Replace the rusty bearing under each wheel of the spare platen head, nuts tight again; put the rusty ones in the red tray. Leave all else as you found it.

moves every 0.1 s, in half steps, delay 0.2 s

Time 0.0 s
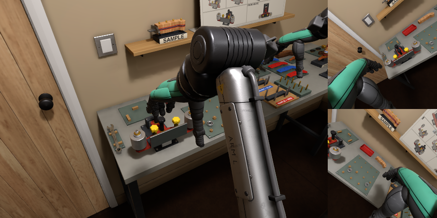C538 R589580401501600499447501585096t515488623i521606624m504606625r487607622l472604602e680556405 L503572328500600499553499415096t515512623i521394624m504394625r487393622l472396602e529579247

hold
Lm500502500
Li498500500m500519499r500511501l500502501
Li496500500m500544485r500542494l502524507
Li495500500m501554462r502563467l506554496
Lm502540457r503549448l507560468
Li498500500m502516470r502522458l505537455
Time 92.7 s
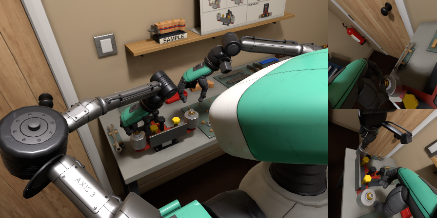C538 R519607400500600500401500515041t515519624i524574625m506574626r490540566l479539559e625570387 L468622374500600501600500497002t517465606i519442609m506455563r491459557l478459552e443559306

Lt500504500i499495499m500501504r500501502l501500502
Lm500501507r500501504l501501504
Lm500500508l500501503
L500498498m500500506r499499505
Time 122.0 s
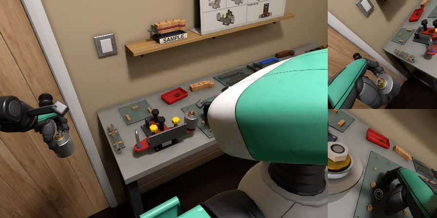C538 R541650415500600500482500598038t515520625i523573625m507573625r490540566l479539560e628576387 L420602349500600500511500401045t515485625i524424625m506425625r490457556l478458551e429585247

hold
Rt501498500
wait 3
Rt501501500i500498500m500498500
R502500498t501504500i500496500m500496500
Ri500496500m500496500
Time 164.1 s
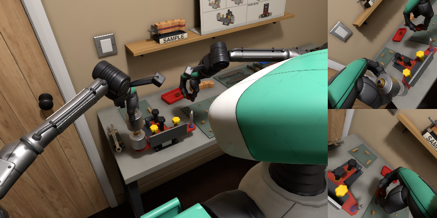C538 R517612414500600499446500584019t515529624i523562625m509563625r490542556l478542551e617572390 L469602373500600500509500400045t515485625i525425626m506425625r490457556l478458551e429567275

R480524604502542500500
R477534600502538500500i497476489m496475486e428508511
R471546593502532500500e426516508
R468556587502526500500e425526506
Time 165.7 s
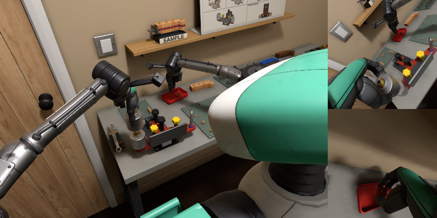C538 R501639469500600500505500600017t517532623i521564626m501562625r490542556l478542551e566587390 L469602373500600500509500400045t515485625i525425626m506425625r490457556l478458551e429567275

R500528500
R500540500
R500544498t501543476i496473488
R500540498
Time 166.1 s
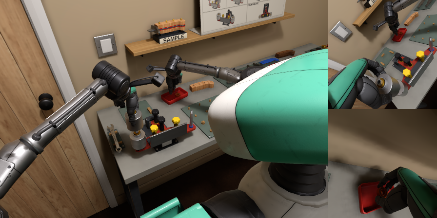C538 R501643469500600500505500600017t516532623i524563625m501562625r490542556l478542551e566588390 L468602373500600500509500400045t515485625i525425626m506425625r490457556l478458551e429567275

R500530500t501530487i496485494m504483492
Rt504506499i496502501m502493498
R500502498t506493502i499512504m500493498
Rt507493502i500512503m500493497
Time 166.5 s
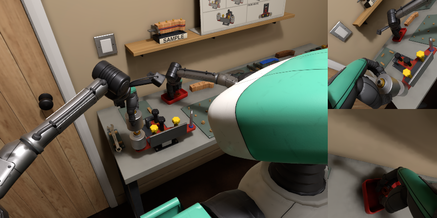C538 R501651469500600500505500600009t508537621i525551622m502571628r490542556l478542551e565593389 L468602373500600500509500400045t515485625i525425626m506425625r490457556l478458551e429567275

R502500500t503494501i501511502m501494497
Rt501497500i499506501m500499499
Rt500494499i499507500m501504499r500499502l500499501
Rt500494500i499504500m502506500r501497503l501497503
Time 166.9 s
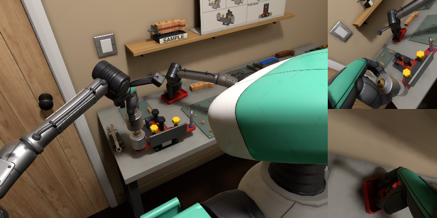C538 R501651469500600500505500600024t515528624i525566626m501566626r490542556l478542551e565593389 L468602373500600500509500400045t515485625i525425626m506425625r490457556l478458551e429567275

Rt500497501m503504500r500499506l500499504
Ri500501500m503500500r500499504l500499503
Rm503499500l500501504
Rr500500502l501499504
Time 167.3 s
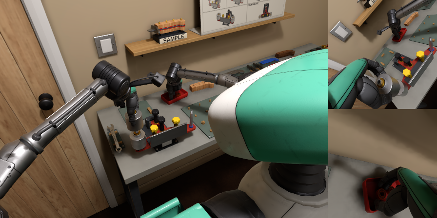C538 R501651469500600500505500600033t515523624i524569625m503571625r490540561l478540554e565593389 L468602373500600500509500400045t515485625i525425626m506425625r490457556l478458551e429567275

Rr500500502l501499504
Rr500500502
Rr500500502
R500494498r500500502
R500480498
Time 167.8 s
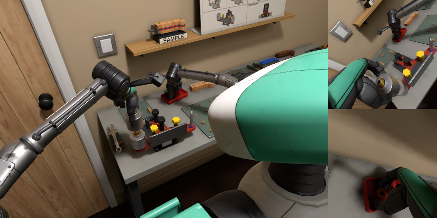C538 R501651469500600500505500600032t515523624i524570625m506570625r490540564l479539559e565593389 L468602373500600500509500400045t515485625i525425626m506425625r490457556l478458551e429567275

R502462500
R502448498
R509444495500502500500t500496500i500504500m500504500e515466506
R524452487500506500500
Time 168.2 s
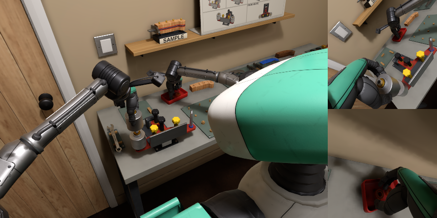C538 R501646469500600500505500600032t515523624i524570625m506570625r490540566l479539560e566590390 L468602373500600500509500400045t515485625i525425626m506425625r490457556l478458551e429567275

R545468478500512500500
R571484467500518500500
R590494458500524500500i500501500
R599498453498526500500e599478511
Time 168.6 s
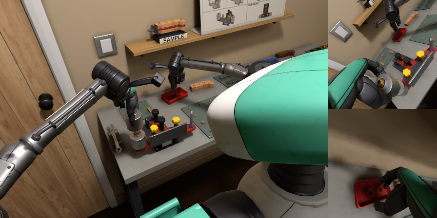C538 R507637465500600501511499599039t515520624i524574625m506574625r490540566l479539560e579583394 L468602373500600500509500400045t515485625i525425626m506425625r490457556l478458551e429567275

R597496451498526500500e594480503
R597498451498528500500e587486498
R597500453498528500500
R599498453498526500500
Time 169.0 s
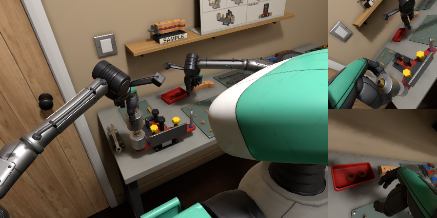C538 R525637456500600501527499596040t515519624i524574625m506574625r490540566l479539560e596580395 L469602373500600500509500400045t515485625i525425626m506425625r490457556l478458551e429567275

R599498453498526500500
R599498453498528498500
R599498453498528498500e574502476
R597498453498526500500e575500470
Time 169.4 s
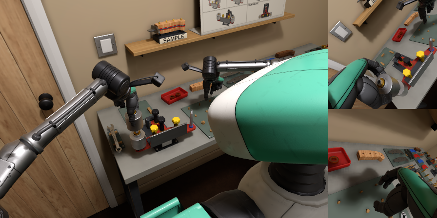C538 R546637446499600501545500589040t515519624i524574625m506574625r490540566l479539560e614579393 L468602373500600500509500400045t515485625i525425626m506425625r490457556l478458551e429567275

R595498454498526500500
R584500459498524500500
R569506467498520498500
R541514479498512498500
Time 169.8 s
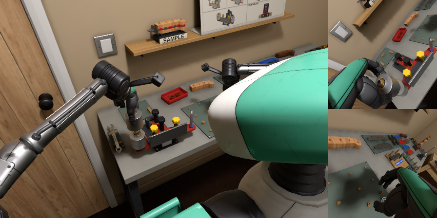C538 R569636435499600500564500577040t515519624i524574625m506574625r490540566l479539560e634581384 L468602373500600500509500400045t515485625i525425626m506425625r490457556l478458551e429567275

R519518491
R506512497500502500500
hold
R500500500
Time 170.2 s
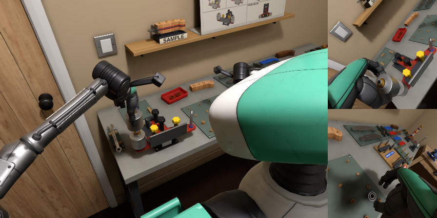C538 R576639431500600500569500572040t515519624i524574625m506574625r490540566l479539560e638583382 L469602373500600500509500400045t515485625i525425626m506425625r490457556l478458551e429567275

hold
hold
R500512500500504500500t500501500i500499500m500499500
R500524500500510500500
R500532500500512500500
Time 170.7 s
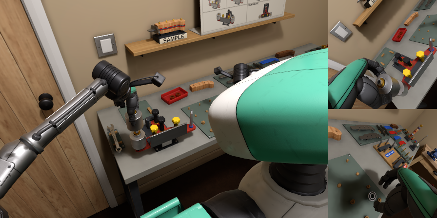C538 R576639431500600500570500572040t515519624i524574625m506574625r490540566l479539560e638583382 L468602373500600500509500400045t515485625i525425626m506425625r490457556l478458551e429567275

R502534500500510500500
R500532500500506500500
R500528498
R500524498
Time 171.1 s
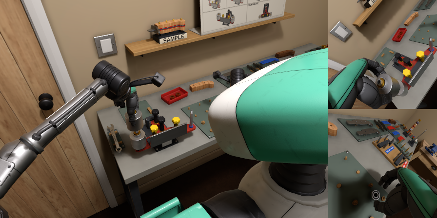C538 R576646431500600500575500567038t515520624i524573625m506573625r490540566l479539560e636585384 L468602373500600500509500400045t515485625i525425626m506425625r490457556l478458551e429567275

R502520500
R500512500e498496502
hold
hold
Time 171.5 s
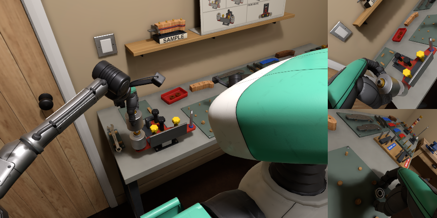C538 R576651431500600500575500566038t515520624i524573625m506573625r490540566l479539560e635586384 L469602373500600500509500400045t515485625i525425626m506425625r490457556l478458551e429567275

hold
Rt500501500i500499500
Rt501500500
Rt500502500i500497500m500497500
Rt500505500i500495500m500495500
Ri500495500
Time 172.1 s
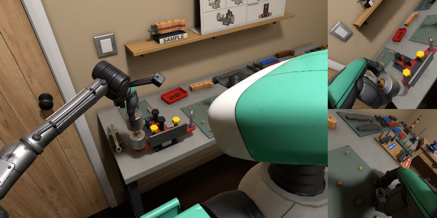C538 R576651431500600500575500566037t515521624i524573625m506573625r490540566l479539560e635585384 L468602373500600500509500400045t515485625i525425626m506425625r490457556l478458551e429567275

Rt500505500i500495500m500495500
Rt500505500i500495500m500495500
Rt500505500i500495500m500495500
Rt500506500i500494500m500495500
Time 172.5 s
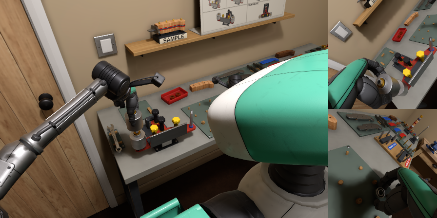C538 R576651431500600500575500566030t515523625i524567625m506568625r490540566l479539560e635585384 L468602373500600500509500400045t515485625i525425626m506425625r490457556l478458551e429567275

Rt500507500i500494500m500495500
Rt500503499i500498500m500498500
Rt501511497i499497498m500497498l500500499
Rt502518495i498494497m500494497r500500497l501500498
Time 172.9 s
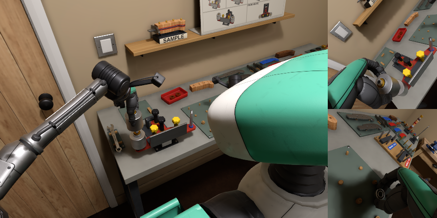C538 R576651431500600500575500566022t515524625i524561626m506562626r490540566l479539560e635585384 L468602373500600500509500400045t515485625i525425626m506425625r490457556l478458551e429567275

Rt502524493i498491497m500492496l501500497
Rr500500497
Ri498490497m500491496r500500497l501500497
R502500500r500500497
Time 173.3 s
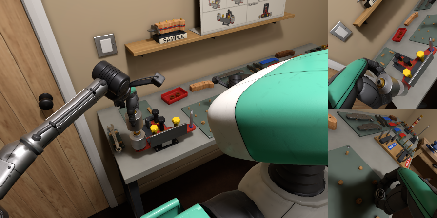C538 R576651431500600500575500566020t515527624i524561625m506562625r490540563l479539557e635585384 L468602373500600500509500400045t515485625i525425626m506425625r490457556l478458551e429567275

R502486500r500500497l500500498
R502468500r500501497l500500498
R495452495500494500500
R487448490500484500500t501521494r500501498l500501498
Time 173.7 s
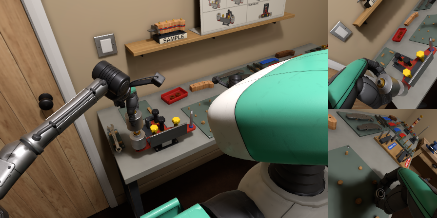C538 R576650431500600500575500566020t515527624i524561625m506562625r490540560l479539555e635585384 L468602373500600500509500400045t515485625i525425626m506425625r490457556l478458551e429567275

R476452485500470498500
R466462481500458498500
R459464478500450500500r500501499l500501499
R457464476500448500500e515490490
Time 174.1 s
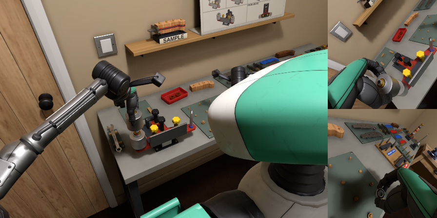C538 R573640429500600500567500574020t515527624i524561625m506562625r490541558l479540552e637583383 L468602373500600500509500400045t515485625i525425626m506425625r490457556l478458551e429567275

R457464474500446500500e511488491
R457462474500446500500r499501499l500501499e512490489
R457464474500448500500e512490489
R459464474500448500500
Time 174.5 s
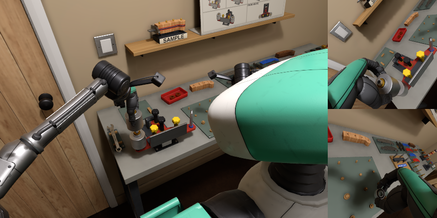C538 R563632424500600500529500596020t515527624i524561625m506562625r490542557l478541551e639581381 L468602373500600500509500400045t515485625i525425626m506425625r490457556l478458551e429567275

R459464476500448500500
R457462476500446500500
R457462476500446500500
R457462474500448500500
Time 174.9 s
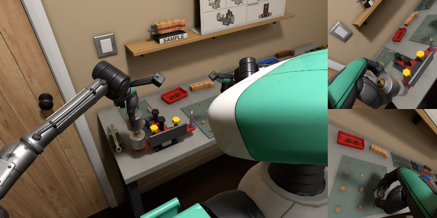C538 R555625419501600500495500600020t515527624i524561625m506562625r490542556l478542551e640579380 L468602373500600500509500400045t515485625i525425626m506425625r490457556l478458551e429567275

R457464474500448500500
R457464476500448502500
R455466474500450502500
R449470471500456500500e476478511
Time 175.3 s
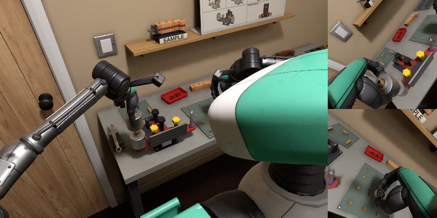C538 R544616413501600500453500588020t515527624i524561625m506562625r490542556l478542551e640578380 L468602373500600500509500400045t515485625i525425626m506425625r490457556l478458551e429567275

R432480463500468500500
R417488455500480500500
R418498453
R429504460500498502500
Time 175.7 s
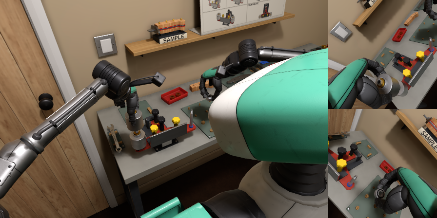C538 R531611407500600500430500571020t515527624i524561625m506562625r490542556l478542551e631573384 L469602373500600500509500400045t515485625i525425626m506425625r490457556l478458551e429567275

R457514476e462488513
R482520487e483496506
R497514496e496500501
hold
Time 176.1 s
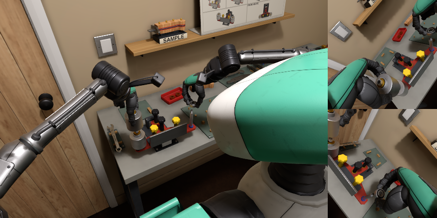C538 R519613400501600500428500569020t515527624i524561625m506562625r490542556l478542551e622570388 L468602373500600500509500400045t515485625i525425626m506425625r490457556l478458551e429567275

hold
hold
R500500500
R498504502
R500510502
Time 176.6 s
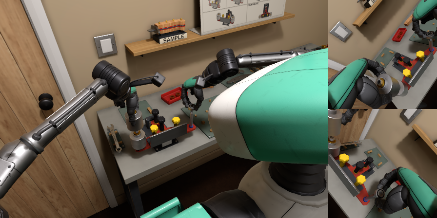C538 R518614400500600500428500570020t515527624i524561625m506562625r490542556l478542551e621570388 L468602373500600500509500400045t515485625i525425626m506425625r490457556l478458551e429567275

R500514500
R500514498
R500516498
R500516500
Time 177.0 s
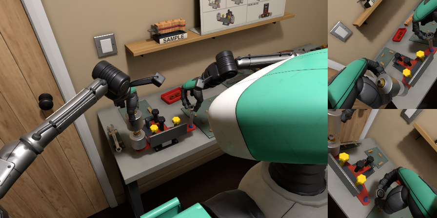C538 R518617400500600500428500570020t515527624i524561625m506562625r490542556l478542551e621571388 L468602373500600500509500400045t515485625i525425626m506425625r490457556l478458551e429567275

R502514500500502500500
R502510500500512500500
R502506500500522500500
R500504498500530500500
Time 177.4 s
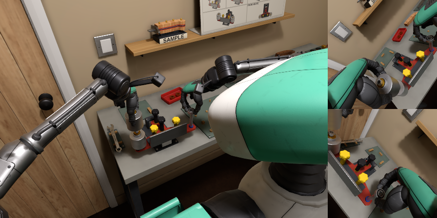C538 R518620400500600500428500570020t515527624i524561625m506562625r490542556l478542551e621572389 L468602373500600500509500400045t515485625i525425626m506425625r490457556l478458551e429567275

R500504500500536500500
R500508500500538500500e467482504
R502508500500538500500
R502510500500538500500
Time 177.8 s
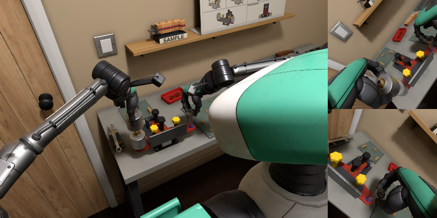C538 R518621400500600500448500585020t514527624i524561625m506562625r490542556l478542551e616569390 L468602373500600500509500400045t515485625i525425626m506425625r490457556l478458551e429567275

R502510500498534500500
R502510500498522500500t503522494m499490496r500501500
hold
Rt505522494m499489496
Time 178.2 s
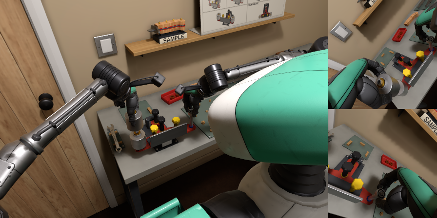C538 R518622400499600500471500596020t512527624i524561625m506563625r490542556l478542551e610568391 L468602373500600500509500400045t515485625i525425626m506425625r490457556l478458551e429567275

hold
hold
R502506500
R502504500t504516496i499492498m500492497
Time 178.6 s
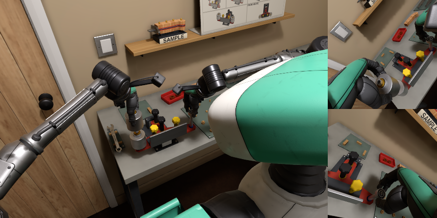C538 R518622400499600500472499596020t513527624i524561625m506563625r490543556l478542551e610568391 L469602373500600500509500400045t515485625i525425626m506425625r490457556l478458551e429567275

R502504500t501506499i500497499m500497499
Rt500499500i500501500m500501500
hold
Rt500499500i499502500m500502500 Lt505457485
Rt500498500i499502500m500502500
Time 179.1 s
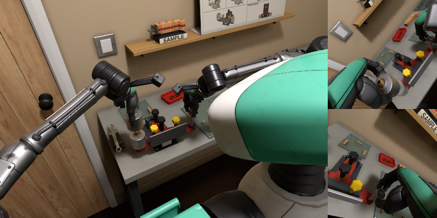C538 R518621400499600500472500596022t513526625i524562625m506563625r490543556l478542551e610568391 L468602373500600500509500400045t515485625i525425626m506425625r490457556l478458551e429567275

Rt500495500i500507500m500506500r500499501l500499501
Rt501494499i500510499m500507500r500500503
Rt502497500i500507500r500499504l500499504
Rt502500500m501503500r500497505
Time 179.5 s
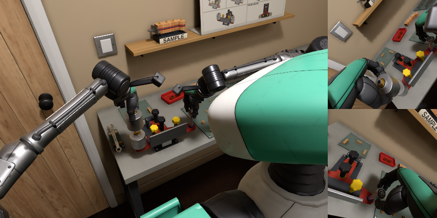C538 R518622400500600500472500596031t513522625i524567626m506568625r490542557l478541551e610568391 L468602373500600500509500400045t516485625i525425626m506425625r490457556l478458551e429567275

Rr500498506l501499506
R500496500500492500500r500499505
R500494500500482500500l501499504
R502494500500468498500r500500502
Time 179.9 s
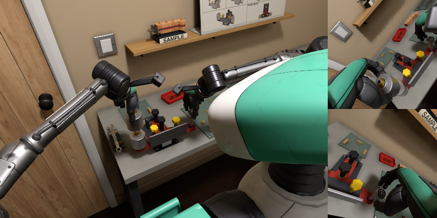C538 R518622400500600500472500596037t515521624i524573626m506572625r490540563l478540557e610568391 L468602373500600500509500400045t516485625i525425626m506425625r490457556l478458551e429567275

R502492500502456498500
R502490500502448500500e546510490
R502490500500450500500
R502492500500462500500
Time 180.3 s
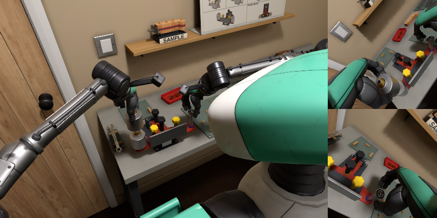C538 R518621400501600500452500588037t515521624i524573626m507572625r490540566l479539559e615570390 L468602373500600500509500400045t516485625i525425626m506425625r490457556l478458551e429567275

R502494500500476500500
R502496500500488502500
hold
hold
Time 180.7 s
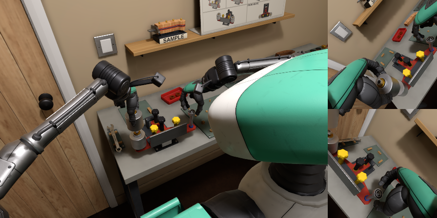C538 R519619400500600500429500570037t515521624i524573626m507572625r490540566l479539559e621572389 L469602373500600500509500400045t516485625i525425626m506425625r490457556l478458551e429567275

hold
Rt500499500i500501500m500499500
Rt500492502i499510502m499492496
Rt500481501i496521501m498479479
Rt500473499i495527498m499473461
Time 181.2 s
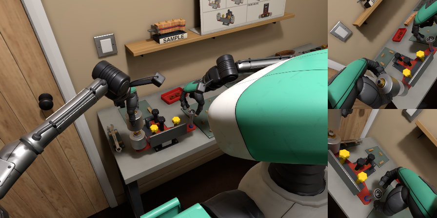C538 R519619400500600500428500569038t515520624i524574626m506572625r490540566l479539559e622572388 L468602373500600500509500400045t516485625i525425626m506425625r490457556l478458551e429567275

Rt500476497i494522496m501482457
Ri495512497m501494473
Rm501498491 Lt503457485
Rm500500497
